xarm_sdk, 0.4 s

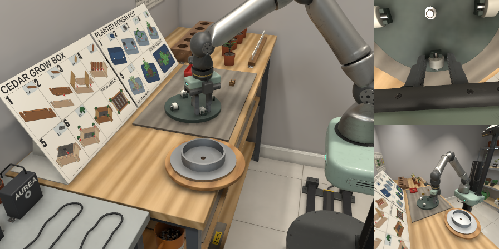R 554 149 43, 0 0 -100, -71 -71 0, 34. Base. Camera 257 1136 636, 28 -80 -53, -95 -33 -2
arm.set_servo_cartesian([554.4, 149.4, 43.5, 179.9, 0.1, -44.9])
arm.set_gripper_position(263)
base.move(0.0, 0.0, 0.0)

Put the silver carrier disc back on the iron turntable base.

arm.set_servo_cartesian([548.5, 160.2, 87.6, 180.0, 0.1, -45.9])
arm.set_gripper_position(201)
